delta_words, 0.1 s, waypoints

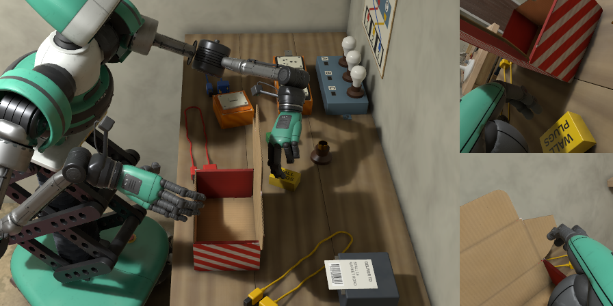R -104 953 999, 70 50 51, 64 -12 -76, 96, tips 15 -36 106, 21 130 107, 4 130 108, -13 131 104, -31 125 83. L 137 1094 1205, 22 95 -22, 46 10 88, 57, tips 15 -11 124, 24 -82 125, 7 -83 125, -10 -40 66, -22 -39 60. Base. Camera 1155, 0 66 75, 100 0 0

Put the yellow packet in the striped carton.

R up 1t499500501i500500500m500500500r500499500l500500500 L right 2 down 35 tipaway 0 close 14t500493500i500508500m500508500r500500500l500500500
